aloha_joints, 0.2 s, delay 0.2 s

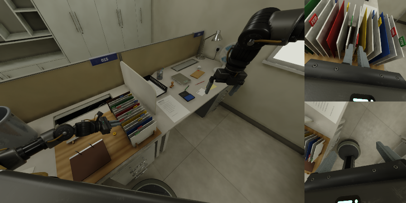R joints 125 28 -126 90 -72 31 147, 569 -286 428, 0 0 -100, 0 -100 0, 110. L joints 5 60 -31 111 -24 -6 50, 481 292 161, 59 -61 -53, -72 -70 0, 14. Torso joints 830. Base. Camera 130 10 776, 69 8 -72, 12 -99 0
[0.088, 1.047, -0.546, 1.945, -0.421, -0.102, 0.869, 0.13, 2.187, 0.488, -2.205, 1.578, -1.255, 0.533, 2.572, 1.00, 0.830, 0.000, 0.000, 0.000]

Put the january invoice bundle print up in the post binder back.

[0.140, 0.977, -0.576, 1.892, -0.447, -0.126, 0.839, 0.13, 2.187, 0.488, -2.205, 1.578, -1.255, 0.534, 2.573, 1.00, 0.830, 0.000, 0.000, 0.000]
